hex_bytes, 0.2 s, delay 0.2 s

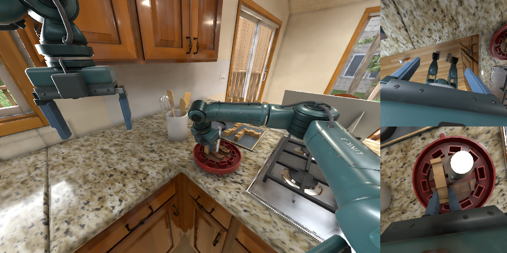R 83 354 458, 26 93 26, 70 0 -71, 21. L -200 134 242, 0 100 0, 95 0 32, 110. Base. Camera 435, 0 48 88, 100 0 0

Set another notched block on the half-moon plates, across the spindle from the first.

8178007C6800800800ABF800800800800800800000800800800
